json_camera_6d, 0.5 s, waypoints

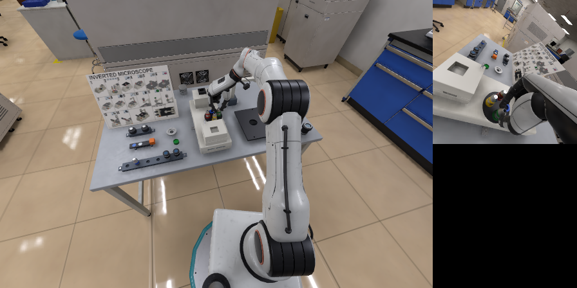R 11 -197 889, 0 60 80, -100 0 1, 6, tips 13 46 177, 28 83 178, 10 64 99, -14 59 88, -31 57 79. Base. Camera 1434, 0 -60 -80
{"arm": {"position": [0.011, -0.197, 0.889], "rotation": [-0.008, 0.803, -0.596, -1.000, -0.005, 0.007], "gripper": 0.006, "thumb": [0.013, 0.046, 0.177], "index": [0.028, 0.083, 0.178], "middle": [0.010, 0.064, 0.099], "ring": [-0.014, 0.059, 0.088], "little": [-0.031, 0.057, 0.079]}, "base": [0.000, 0.000, 0.000]}

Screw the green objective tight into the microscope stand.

{"arm": {"position": [0.011, -0.197, 0.888], "rotation": [-0.008, 0.803, -0.596, -1.000, -0.005, 0.008], "gripper": 0.013, "thumb": [0.021, 0.041, 0.177], "index": [0.022, 0.089, 0.178], "middle": [0.010, 0.064, 0.099], "ring": [-0.014, 0.059, 0.087], "little": [-0.030, 0.057, 0.079]}, "base": [0.000, 0.000, 0.000]}
